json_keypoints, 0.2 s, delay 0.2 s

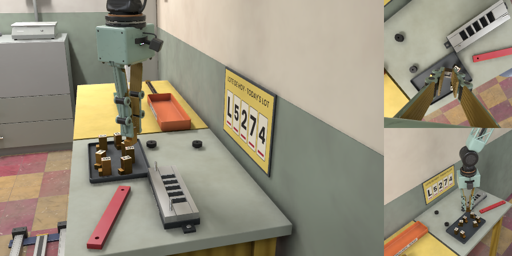R 586 -419 121, 2 0 -100, -75 67 -1, 21. Camera -301 -327 443, 90 -25 -35, -27 -96 0
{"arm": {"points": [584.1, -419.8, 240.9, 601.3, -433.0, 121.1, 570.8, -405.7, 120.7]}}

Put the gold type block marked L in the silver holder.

{"arm": {"points": [511.5, -469.1, 240.9, 516.5, -486.8, 120.9, 507.0, -451.7, 120.8]}}
